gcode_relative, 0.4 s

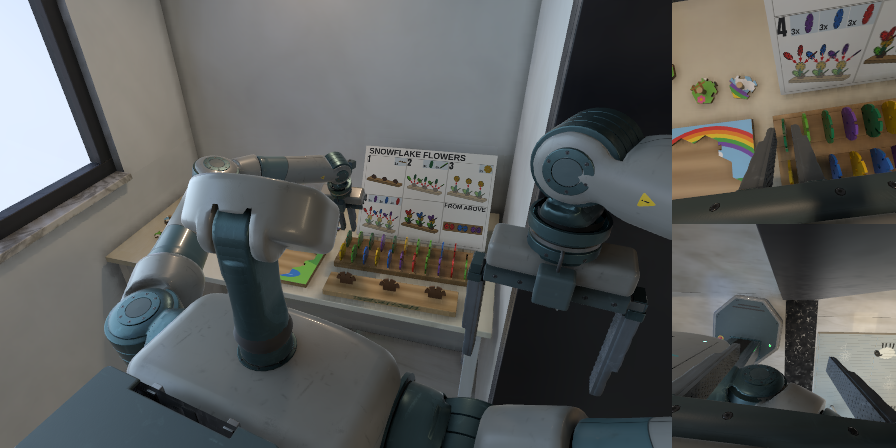R 185 -277 421, 0 0 -100, 0 -100 0, 128. L 832 274 87, 33 5 -94, 15 -99 0, 22. Base. Camera -216 -247 845, 74 40 -54, 44 -89 -5

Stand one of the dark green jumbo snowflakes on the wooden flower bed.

T2 G91 G1 X-2.6 Y0.0 Z-24.6
